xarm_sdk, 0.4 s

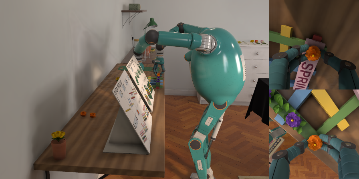R 434 -159 41, 1 -1 -100, 91 -42 1, 21, tips 0 -19 145, 12 19 146, -12 19 146. L 512 144 40, 2 -5 -100, 87 50 0, 21, tips 0 19 145, 12 -19 146, -12 -19 146. Base. Camera -226 2183 582, 34 -90 -27, -94 -35 1
right.set_servo_cartesian([434.3, -159.0, 41.0, 179.2, 0.2, 65.2])
right.set_gripper_position(142)
right.move_thumb(0.0, -19.1, 144.6)
right.move_index(11.5, 19.2, 145.5)
right.move_middle(-11.5, 18.9, 145.6)
left.set_servo_cartesian([511.7, 144.0, 40.4, -179.7, 3.0, 119.8])
left.set_gripper_position(140)
left.move_thumb(0.0, 19.2, 145.0)
left.move_index(11.5, -19.0, 145.8)
left.move_middle(-11.5, -18.5, 145.5)
base.move(0.0, 0.0, 0.0)

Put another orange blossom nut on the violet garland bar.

right.set_servo_cartesian([435.2, -157.9, 41.0, 179.3, -0.3, 32.7])
right.set_gripper_position(42)
right.move_thumb(0.0, -6.0, 139.6)
right.move_index(11.5, 8.5, 141.9)
right.move_middle(-11.5, 9.3, 142.7)
left.set_servo_cartesian([512.5, 142.6, 39.6, -180.2, 3.1, 86.9])
left.set_gripper_position(40)
left.move_thumb(0.0, 7.3, 141.0)
left.move_index(11.5, -11.4, 143.1)
left.move_middle(-11.5, -9.7, 142.6)
base.move(0.1, 0.2, 0.0)
